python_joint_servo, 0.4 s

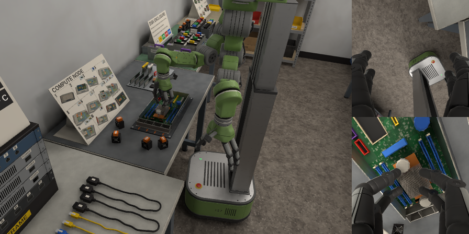R joints -48 7 35 66 123 143 32, 386 137 80, -1 -4 -100, -77 64 -2, 29, tips 19 -23 147, 18 22 146, -18 22 146, -18 -22 147. L joints 85 -16 78 54 68 -157 127, 115 607 179, 0 0 -100, 81 -58 0, 126, tips 18 74 147, 18 -74 147, -18 -74 147, -18 74 147. Torso joints 753. Base. Camera 197 1362 863, 8 -81 -58, -99 -13 4
right.servo_j([-0.840, 0.123, 0.609, 1.156, 2.139, 2.492, 0.553])
right.gripper.move(0.029)
right.move_thumb(0.019, -0.023, 0.147)
right.move_index(0.018, 0.022, 0.146)
right.move_middle(-0.018, 0.022, 0.146)
right.move_ring(-0.018, -0.022, 0.147)
left.servo_j([1.491, -0.277, 1.360, 0.941, 1.184, -2.735, 2.212])
left.gripper.move(0.126)
left.move_thumb(0.018, 0.074, 0.147)
left.move_index(0.018, -0.074, 0.147)
left.move_middle(-0.018, -0.074, 0.147)
left.move_ring(-0.018, 0.074, 0.147)
torso.move(0.753)
base.move(0.000, 0.000, 0.000)

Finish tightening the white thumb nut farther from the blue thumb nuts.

right.servo_j([-0.860, 0.149, 0.690, 0.995, 2.223, 2.408, -0.210])
right.move_middle(-0.018, 0.023, 0.147)
